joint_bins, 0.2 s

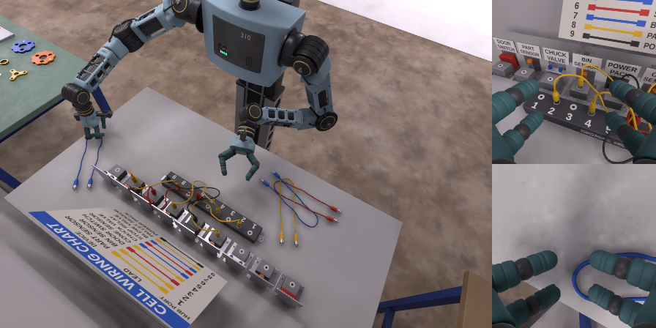R joints 37 54 -46 67 65 -76 -35, 487 -453 3, 0 0 -100, 78 63 0, 25, tips 19 -21 109, 19 20 109, -19 21 109, -19 -21 109. L joints -17 25 -35 138 129 74 -28, 428 203 183, 88 31 -35, 33 -94 0, 64, tips 19 40 123, 19 -40 123, -19 -40 124, -19 40 124. Torso joints 769. Base. Camera 807 419 930, -49 -24 -84, -52 85 6

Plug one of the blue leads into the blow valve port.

127 126 127 126 127 130 126 44 128 132 128 128 124 128 128 124 128 128 132 128 128 128 128 128 128 128 128 145 128 128 128 128 128 128 128 128 128 128 128 128 128 128 128 128
